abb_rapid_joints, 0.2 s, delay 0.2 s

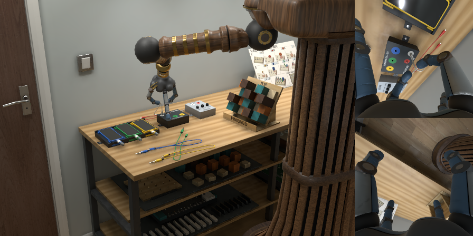R joints 100 83 -89 134 86 -96 -57, 411 -496 283, 0 0 -100, 0 100 0, 195, tips 0 -110 179, 109 0 179, 0 109 179, -109 0 179. L joints 71 84 -110 103 72 -59 -61, 676 446 112, 25 -4 -97, 15 99 -1, 24, tips 0 22 163, 145 0 158, -1 -22 163, -146 0 158. Torso joints 405. Base. Camera -1331 1165 938, 85 -34 -39, -38 -93 -1
T_ROB_R: MoveAbsJ [100.4,82.7,-88.6,133.7,85.6,-96.1,-57.0], vmax, fine, tool0;
T_ROB_R: g_MoveTo 195.4;
T_ROB_R: Set_thumb [0.0,-109.6,178.9];
T_ROB_R: Set_index [109.5,0.0,179.0];
T_ROB_R: Set_middle [0.0,109.4,179.0];
T_ROB_R: Set_ring [-109.4,0.0,179.0];
T_ROB_L: MoveAbsJ [71.4,83.8,-109.9,103.4,71.7,-59.0,-60.7], vmax, fine, tool0;
T_ROB_L: g_MoveTo 24.3;
T_ROB_L: Set_thumb [0.0,22.1,163.1];
T_ROB_L: Set_index [145.5,-0.3,158.1];
T_ROB_L: Set_middle [-0.5,-21.8,162.9];
T_ROB_L: Set_ring [-145.7,0.0,157.8];
Set_torso [404.6];
Set_base [0.0,0.0,0.0];

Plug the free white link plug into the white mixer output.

T_ROB_R: MoveAbsJ [100.4,82.6,-88.6,133.7,85.5,-96.0,-57.0], vmax, fine, tool0;
T_ROB_R: Set_index [109.4,0.0,179.0];
T_ROB_L: MoveAbsJ [63.6,84.6,-105.3,99.0,77.7,-69.1,-37.6], vmax, fine, tool0;
T_ROB_L: g_MoveTo 24.5;
T_ROB_L: Set_thumb [0.0,22.4,163.0];
T_ROB_L: Set_index [145.5,-0.3,158.5];
T_ROB_L: Set_middle [-0.6,-22.9,163.1];
T_ROB_L: Set_ring [-145.9,0.0,158.2];
Set_base [0.0,0.1,0.0];
